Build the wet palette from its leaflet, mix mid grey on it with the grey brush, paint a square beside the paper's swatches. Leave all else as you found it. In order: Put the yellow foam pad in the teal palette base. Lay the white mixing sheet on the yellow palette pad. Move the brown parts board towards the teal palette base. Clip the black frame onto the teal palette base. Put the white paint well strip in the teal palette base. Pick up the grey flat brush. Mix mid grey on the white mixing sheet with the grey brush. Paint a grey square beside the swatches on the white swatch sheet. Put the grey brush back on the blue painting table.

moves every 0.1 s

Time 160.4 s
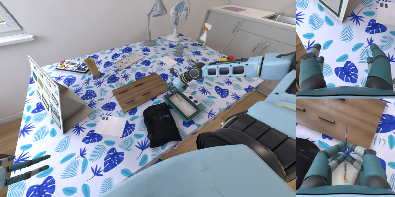C552 R536621367456585529555500584000t519493631i519509630m481508630r481491631e607537302 L389612257498587550600500503112t519566631i519434631m481434631r481566631e408498195 E474552

R501500506
R496500506
R493499502
R492499497
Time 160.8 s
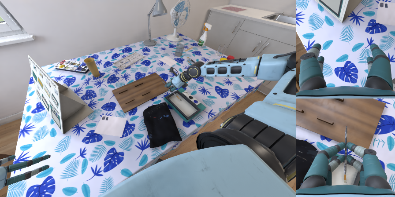C552 R535622368456585529555500584000t519493631i519509630m481508630r481491631e607539303 L389612257498587550600500503112t519566631i519434631m481434631r481566631e408498195 E474552

R495499493
R499499491t500510495m500482491
R505499493
R508499496
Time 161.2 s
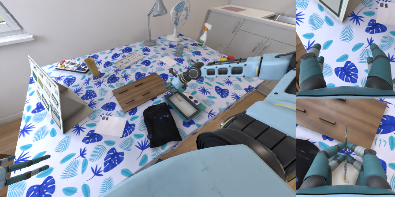C552 R535622366456585530555500584000t519493630i519509630m481508630r481492631e607538303 L389612257498587550600500503112t519566631i519434631m481434631r481566631e408498195 E474552

R508500501
R505500505
R501500506
R496499505e499509504
